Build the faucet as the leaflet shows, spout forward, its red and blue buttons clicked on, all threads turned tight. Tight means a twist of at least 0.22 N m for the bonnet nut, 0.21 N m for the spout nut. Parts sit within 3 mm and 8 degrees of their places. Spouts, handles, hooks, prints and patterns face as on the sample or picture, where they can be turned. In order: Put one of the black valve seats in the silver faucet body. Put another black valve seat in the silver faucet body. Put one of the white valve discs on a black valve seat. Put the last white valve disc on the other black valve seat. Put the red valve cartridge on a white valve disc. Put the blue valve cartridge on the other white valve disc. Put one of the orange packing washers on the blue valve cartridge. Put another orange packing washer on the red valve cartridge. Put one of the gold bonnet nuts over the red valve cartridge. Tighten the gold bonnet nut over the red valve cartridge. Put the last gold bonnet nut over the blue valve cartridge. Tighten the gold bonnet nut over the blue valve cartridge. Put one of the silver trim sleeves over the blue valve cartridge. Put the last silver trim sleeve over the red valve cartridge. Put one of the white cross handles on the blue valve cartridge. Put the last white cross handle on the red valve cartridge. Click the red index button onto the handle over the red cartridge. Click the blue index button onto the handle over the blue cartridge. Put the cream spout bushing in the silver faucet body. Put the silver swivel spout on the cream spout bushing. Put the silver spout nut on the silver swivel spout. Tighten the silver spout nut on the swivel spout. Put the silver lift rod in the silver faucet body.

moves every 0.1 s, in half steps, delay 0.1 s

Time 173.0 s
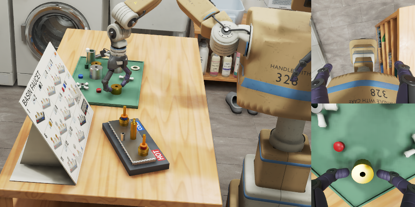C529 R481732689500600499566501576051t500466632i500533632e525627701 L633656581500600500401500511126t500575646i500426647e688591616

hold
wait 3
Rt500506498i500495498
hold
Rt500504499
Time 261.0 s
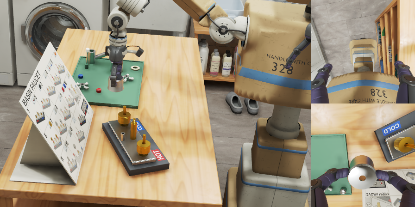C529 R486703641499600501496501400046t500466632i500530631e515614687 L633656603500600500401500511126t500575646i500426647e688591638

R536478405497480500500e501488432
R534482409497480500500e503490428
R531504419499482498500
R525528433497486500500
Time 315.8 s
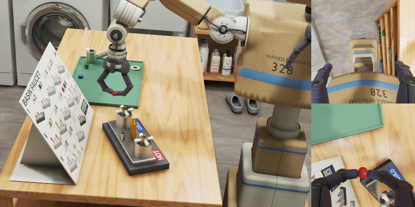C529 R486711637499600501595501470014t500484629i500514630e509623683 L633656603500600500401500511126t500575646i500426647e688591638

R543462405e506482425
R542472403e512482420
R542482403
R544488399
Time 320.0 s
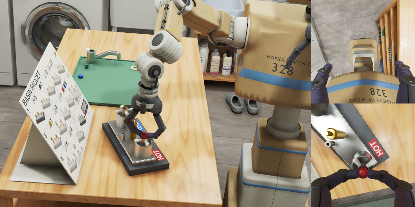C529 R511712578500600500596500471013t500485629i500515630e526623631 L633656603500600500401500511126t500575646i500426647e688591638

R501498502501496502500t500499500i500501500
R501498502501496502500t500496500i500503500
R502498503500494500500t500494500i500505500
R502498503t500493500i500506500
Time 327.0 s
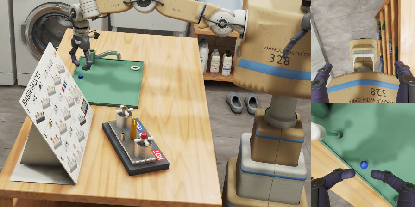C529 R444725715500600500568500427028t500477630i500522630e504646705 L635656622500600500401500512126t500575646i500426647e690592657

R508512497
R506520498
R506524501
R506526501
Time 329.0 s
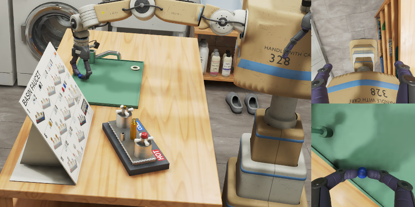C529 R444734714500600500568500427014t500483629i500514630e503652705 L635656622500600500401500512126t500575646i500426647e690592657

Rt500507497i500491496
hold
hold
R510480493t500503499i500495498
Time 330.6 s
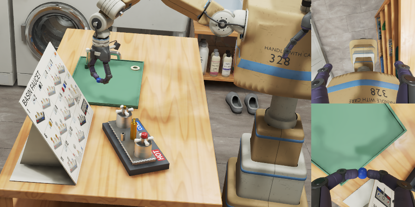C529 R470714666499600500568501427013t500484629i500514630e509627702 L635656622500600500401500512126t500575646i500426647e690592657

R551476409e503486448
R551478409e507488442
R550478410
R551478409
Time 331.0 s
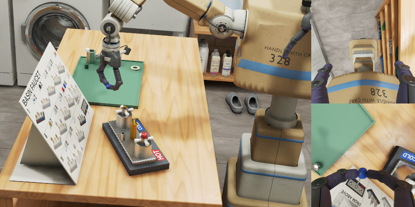C529 R480709646500600501568501427013t500484629i500514631e511623689 L635656622500600500401500512126t500575646i500426647e690592658

R550476410
R550478410
R547484417
R538496434
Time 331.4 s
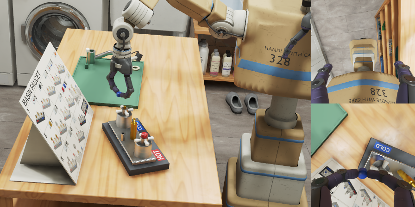C529 R491706626500600501568501427013t500484629i500514631e516620674 L635656622500600500401500512126t500575646i500426647e690592658

R525504456
R513502480t500505498i500491495
R506498495t500503499i500494497
Rt500502499
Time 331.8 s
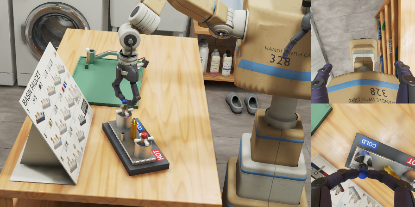C529 R494707620500600500568500427014t500483630i500514631e517621669 L635656622500600500401500512126t500575646i500426647e690592658

Ri500495498
hold
hold
R501496504
R499494506
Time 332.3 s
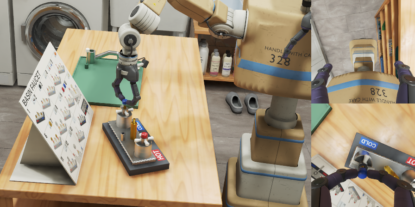C529 R494707620500600500568500427014t500483630i500514631e517621669 L635656622500600500401500512126t500575646i500426647e690592658

hold
R501496502
hold
hold
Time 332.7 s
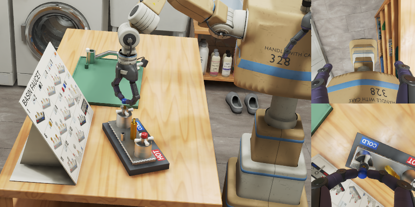C529 R493707620500600500568500427014t500483630i500514631e517621669 L635656622500600500401500512126t500575646i500426647e690592658

R504498502t500506497i500491495
R503500500t500510495i500486492
R504502499t500511494i500484490
R503504500
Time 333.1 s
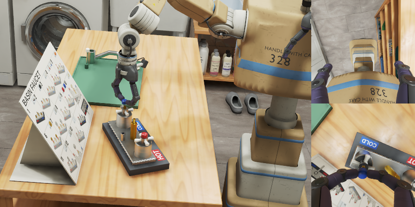C529 R493708620500600500568500427013t500484630i500514630e517621669 L635656622500600500401500512126t500575646i500426647e690592658

R504506502
R502508503i500483490
R502506503
R501506502
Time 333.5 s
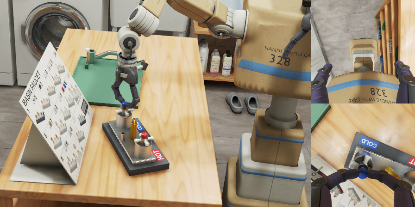C529 R493710620500600500568500427013t500484630i500514630e516622669 L635656622500600500401500512126t500575646i500426647e690592658

R503506500
R502508503t500511494i500482489
R502508503
R501506502
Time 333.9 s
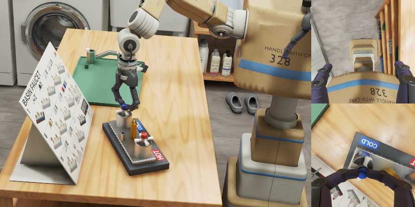C529 R494712620500600500568500427013t500484629i500514630e516623669 L635656622500600500401500512126t500575646i500426647e690592658

R501510502t500513493i500478487
R501514502t500515492i500476484
R501516502t500517490i500473481 L501498502
R501520502t500519488i500471479
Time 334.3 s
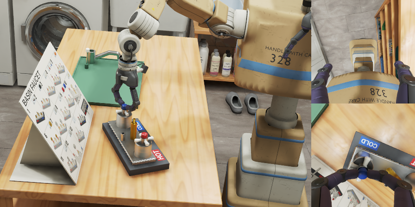C529 R494712620500600499568500427013t500484629i500514629e516623668 L635656623500600500401500512126t500575646i500426647e689592658

R501498502500500500500t500521486i500468476
Rt500521487
Rt500521486
Ri500468475
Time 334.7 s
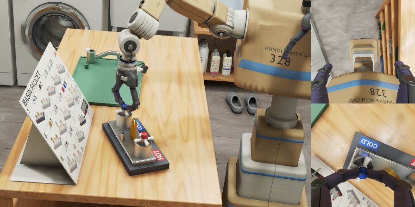C529 R494712620500600499568500427013t500484629i500514630e516623669 L635656622500600500401500512126t500575646i500426647e689592658

hold
hold
R502496503
hold
hold
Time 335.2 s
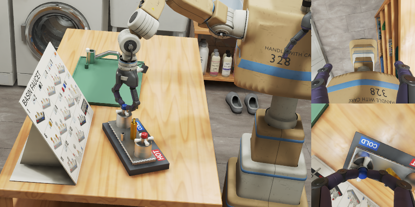C529 R494712620500600499568500427013t500484629i500514630e516623669 L635656622500600500401500512126t500575646i500426647e690592658

hold
R501498502500498500500t500518488i500472479
R501500502t500508496i500486493
R501500502500496500500t500499500i500500501
R501500502500494500500t500497500i500502500
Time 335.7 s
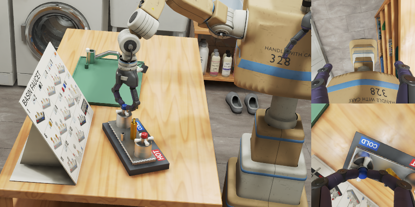C529 R494712620500600499570500428013t500484629i500514631e516623669 L635655623500600500401500512126t500575646i500426647e690592658

Rt500495500i500505500
R501498502500496500500t500493500i500508499
Rt500495500i500508499
Rt500498500i500504500
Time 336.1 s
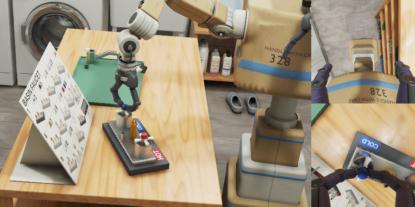C529 R493712620500600499572500430027t500477629i500521630e516623669 L635656622500600500401500512126t500575646i500426647e690592658

Rt500501501
R502496503i500499501
R502494503t500495500i500505500
R501478504t500491500i500509500
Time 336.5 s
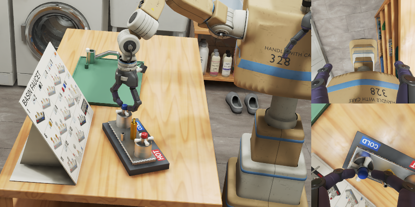C529 R493711620500600500572500430033t500475630i500524631e516623669 L635656622500600500401500512126t500575646i500426647e690592658

R493462510i500508500
R469462529500504500500
R443472548500508500500
R429488562500510500500
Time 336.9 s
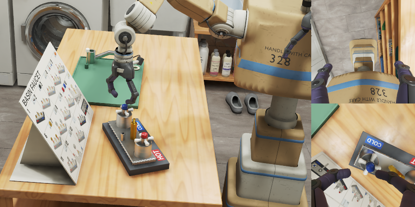C529 R486705625500600499570499428045t500469630i500531631e516621672 L635655622500600500401500512126t500575646i500426647e690592658

R428500570501510502500
R431506578501512502500
R434506582501512502500
R441506587501512502500
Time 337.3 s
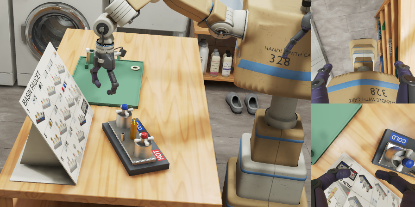C529 R469707643501600499563499422046t500469630i500531631e512624679 L635656622500600500401500512126t500575646i500426647e690592658

R449506591501514502500
R458508597501514502500
R469510601501514502500
R480510603501514502500
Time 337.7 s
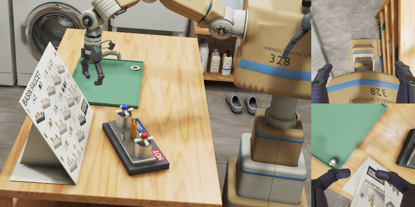C529 R460709664500600499554499416046t500469630i500531631e509627689 L635656622500600500401500512126t500575646i500426647e690592658

R490512603501514502500
R502512606503514500500e503502570
R514512605503514500500e511494574
R524512605501514502500
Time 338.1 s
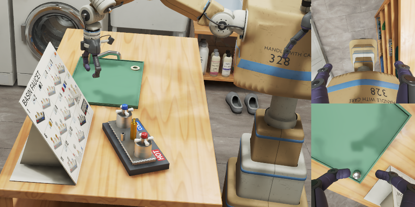C529 R460713686500600499545499411046t500469630i500531631e509628706 L635655622500600500401500512126t500575646i500426647e690592657

R531516604501512502500
R539516601502512499500
R545516599502512499500
R550516595502512499500
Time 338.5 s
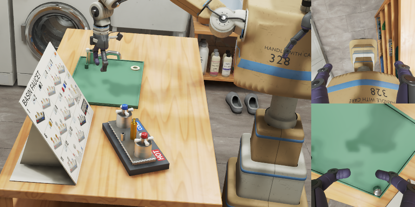C529 R466717705500600499538499407046t500469630i500531631e516627725 L635656622500600500401500512126t500575646i500426647e690592657

R555514589502510499500
R559514588502510499500
R564514587500510500500
R567514585500510500500
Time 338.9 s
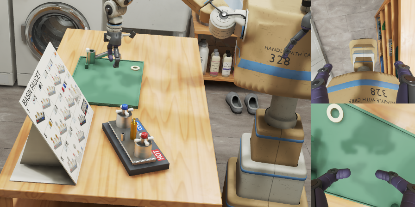C529 R480721726500600499530499405046t500469630i500531631e527626740 L635656623500600500401500512126t500575646i500426647e690592657

R564514577502508499500e551490541
R554512565502506499500e531442484
R548508554500506500500e507414437
R545504546500506500500e496432435
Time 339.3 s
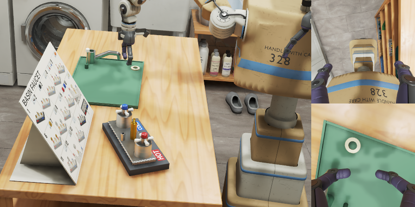C529 R492724740500600500525500403046t500469630i500531631e534616739 L635655623500600500401500512126t500575646i500426647e690592657

R540502540500506500500e497464460
R534502535e498484481
R523500523498502501500e500494493
R510498510
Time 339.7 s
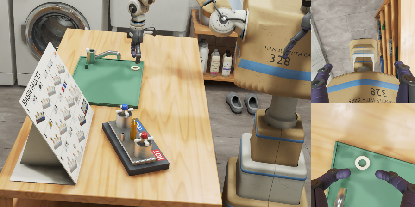C529 R497725745500600500522500403046t500469630i500531631e534611733 L635655623500600500401500512126t500575646i500426647e690592657

hold
hold
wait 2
R502498499
R502500499
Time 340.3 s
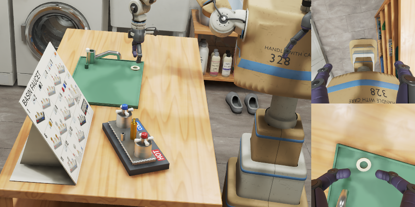C529 R497725746500600500522500402046t500469630i500531631e535611733 L635656623500600500401500512126t500575646i500426647e690592657

hold
R503498500
hold
hold
R502506499
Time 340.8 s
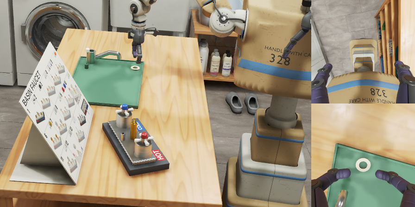C529 R497725745500600500522500402046t500469630i500531631e534611733 L635656623500600500401500512126t500575646i500426647e690592657

R500514497e481510492
R502520499e475512487
R502526499
R503526500
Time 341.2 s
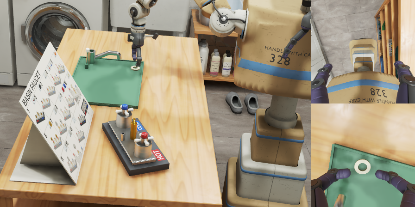C529 R497731745500600499522499402046t500469630i500531631e531613732 L635656622500600500401500512126t500575646i500426647e690592657

R503524500
R503518500
R503512500
hold
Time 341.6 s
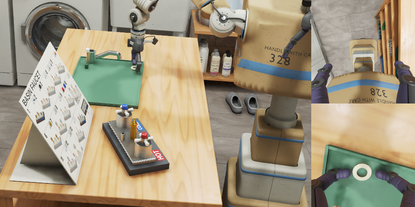C529 R497735745500600499522499402046t500469630i500531630e529617733 L635656623500600500401500512126t500575646i500426647e690592657

hold
R501498502
hold
Rt500503500i500495500
hold
Rt500507500i500495500
Ri500495500
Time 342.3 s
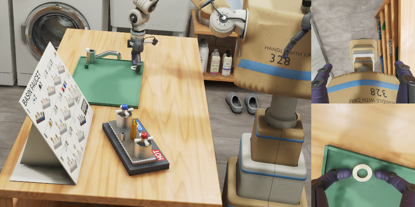C529 R497735745500600499522500402038t500472630i500527630e528617734 L635656623500600500401500512126t500575646i500426647e690592657

Ri500495500
Rt500502500i500495500
Rt500500499i500496499
Rt500505497i500489495
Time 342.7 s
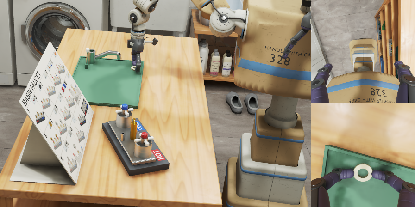C529 R497735745500600500522500402031t500475630i500523631e528617733 L635656623500600500401500512126t500575646i500426647e690592657

Rt500511494i500482490
Rt500513494i500481489
Rt500515494i500479490
Rt500515493
hold
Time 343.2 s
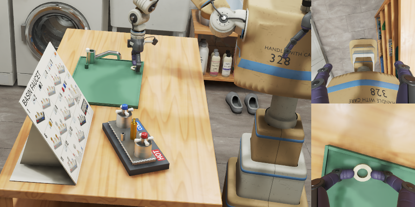C529 R497735745500600500522500402029t500476630i500522630e529617733 L635656623500600500401500512126t500575646i500426647e690592657

Ri500479489
hold
R502498499
R502486489500498500500
R499472476500496500500
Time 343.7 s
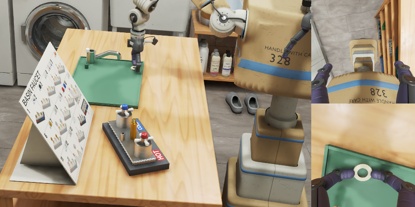C529 R497734744500600500523500403029t500476630i500522630e529616733 L635656623500600500401500512126t500575646i500426647e690592657

R496464448500492500500
R491466422500490500500
R490472407500488500500
R490474404500486500500
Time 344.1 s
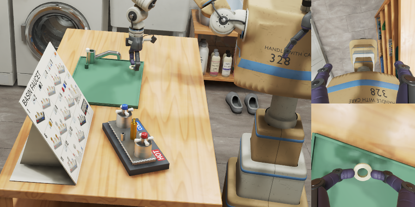C529 R495727726500600501531501405029t500476630i500521630e529610725 L635656622500600500401500512126t500575646i500426647e690592657

R492474403500486500500
R494472399497486500500
R495474401497486500500
R497474400498486501500
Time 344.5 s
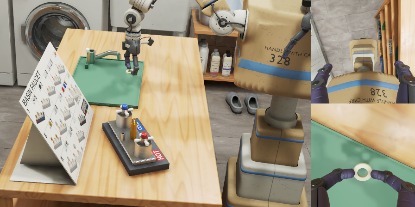C529 R493722704500600501541501409029t500476630i500521630e528606715 L635656622500600500401500512126t500575646i500426647e690592657

R497474400498486501500
R498476401497486500500
R501478402499486498500
R501476399500484500500e481514474
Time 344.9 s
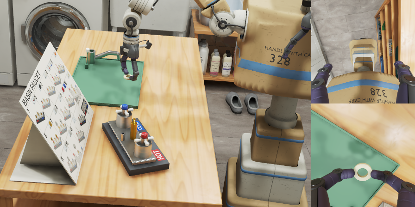C529 R493718685500600501549501413029t500476630i500521630e526604705 L635656622500600500401500512126t500575646i500426647e690592657

R504476399498484501500e472526493
R504474399497486500500e471526482 L502498503
R507474400497486500500
R508476401498484501500e482514443
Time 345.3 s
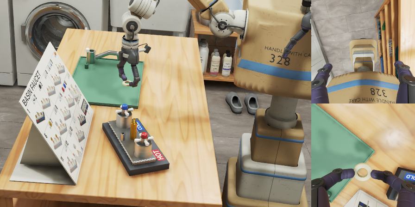C529 R493712660500600500560500420029t500476630i500521630e521608700 L635656622500600500401500512126t500575646i500426647e690592658

R510476400498484501500e484516439
R511474399497486500500
R512474400499486498500
R514474402498484501500e504510422
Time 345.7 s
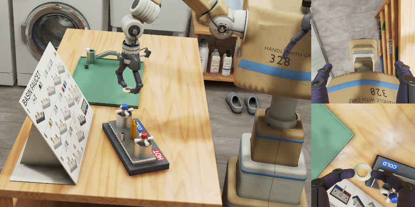C529 R495708641500600501567500426029t500476630i500521630e520610685 L635656622500600500401500512126t500575646i500426647e690592658

R517478400498484501500e507516420
R517482400498484501500e508522418
R518488401497484500500e510530417
R521494402497484500500e516534415
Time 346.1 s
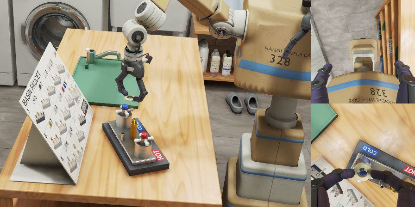C529 R498705619500600501575500434029t500476630i500521630e523614668 L635656622500600500401500512126t500575646i500426647e690592658

R523500405498486501500e525536413
R524506412498486501500
R519518438497490500500
R510526470
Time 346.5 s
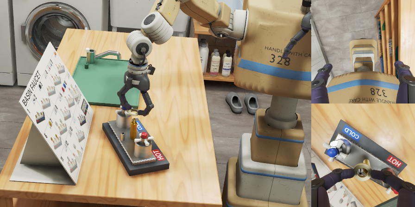C529 R503708600500600500581500442029t500476630i500521630e528621652 L635656622500600500401500512126t500575646i500426647e690592658

R503516490497498500500
R502504499
hold
hold
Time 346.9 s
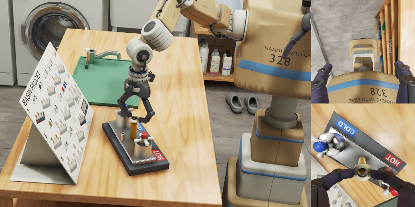C529 R503710599500600500582500443029t500476630i500521630e528623650 L635656623500600500401500512126t500575646i500426647e690592658

R502496503
hold
R501498504
R500500503
R498502501
